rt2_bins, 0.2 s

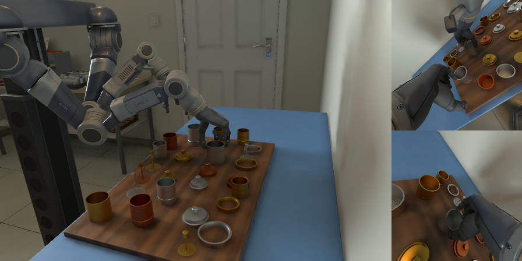R 557 60 74, 0 0 -100, 87 50 0, 37, tips 15 11 125, 15 81 126, 6 44 74, -10 40 66, -21 39 59. L 370 184 137, 0 0 -100, -100 9 0, 43, tips 15 -7 125, 15 -86 125, 6 -44 74, -10 -40 67, -21 -39 60. Base. Camera 815 -764 458, -34 87 -36, 94 35 -5

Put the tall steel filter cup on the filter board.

0 128 128 124 128 128 128 198 128 125 128 128 130 128 128 128 128 128 128 128 128 128 128 128 128 128 128 128 128 142 128 128 128 128 128 128 128 128 128 128 128 128 128 128 128 128 128 128
